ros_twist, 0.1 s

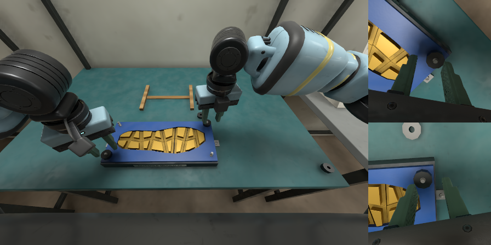R 475 -90 76, 0 -1 -100, 18 -98 1, 36. L 365 221 76, 0 1 -100, -47 88 1, 36. Base. Head 0 52. Camera 210 1 389, 62 0 -78, 0 -100 0

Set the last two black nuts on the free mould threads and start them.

right_twist: {linear: {x: -0.087, y: -0.217, z: 0.018}, angular: {x: 0.00, y: 0.04, z: 1.32}}
right_gripper: {position: 0.038}
left_twist: {linear: {x: 0.114, y: -0.180, z: 0.017}, angular: {x: -0.01, y: 0.03, z: 1.68}}
left_gripper: {position: 0.038}
cmd_vel: {linear: {x: 0.000, y: 0.000}, angular: {z: 0.00}}
head: {pan: 0.00, tilt: 0.00}
